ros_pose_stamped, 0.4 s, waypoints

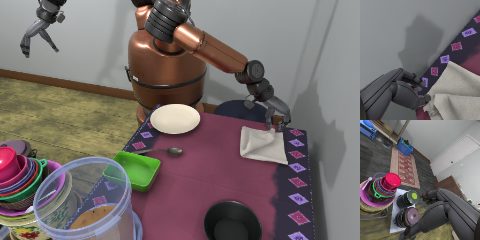R 538 109 272, 0 0 -100, 100 0 0, 81, tips 13 -10 103, 18 89 104, 3 90 105, -11 90 102. L -117 657 75, -4 3 -100, 73 -68 -5, 18, tips 12 -24 104, 18 -55 106, 4 -55 105, -10 -55 102. Camera 464 1132 617, -34 -73 -60, -90 44 -2
right_pose: {position: {x: 0.5381, y: 0.1087, z: 0.2723}, orientation: {x: -0.707, y: -0.707, z: 0.000, w: 0.000}}
right_gripper: {position: 0.0806}
right_thumb: {thumb_x: 0.0125, thumb_y: -0.0103, thumb_z: 0.1033}
right_index: {index_x: 0.0178, index_y: 0.0890, index_z: 0.1043}
right_middle: {middle_x: 0.0033, middle_y: 0.0896, middle_z: 0.1053}
right_ring: {ring_x: -0.0106, ring_y: 0.0899, ring_z: 0.1022}
left_pose: {position: {x: -0.1175, y: 0.6567, z: 0.0747}, orientation: {x: -0.916, y: -0.401, z: 0.014, w: 0.021}}
left_gripper: {position: 0.0182}
left_thumb: {thumb_x: 0.0125, thumb_y: -0.0242, thumb_z: 0.1043}
left_index: {index_x: 0.0181, index_y: -0.0551, index_z: 0.1056}
left_middle: {middle_x: 0.0036, middle_y: -0.0547, middle_z: 0.1050}
left_ring: {ring_x: -0.0105, ring_y: -0.0548, ring_z: 0.1020}

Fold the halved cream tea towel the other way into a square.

right_pose: {position: {x: 0.5377, y: 0.1089, z: 0.2725}, orientation: {x: -0.707, y: -0.707, z: 0.000, w: 0.000}}
left_pose: {position: {x: -0.0838, y: 0.6436, z: 0.0962}, orientation: {x: -0.916, y: -0.401, z: 0.014, w: 0.020}}
left_gripper: {position: 0.0184}
left_thumb: {thumb_x: 0.0124, thumb_y: -0.0243, thumb_z: 0.1043}
left_middle: {middle_x: 0.0036, middle_y: -0.0546, middle_z: 0.1049}
left_ring: {ring_x: -0.0105, ring_y: -0.0548, ring_z: 0.1019}
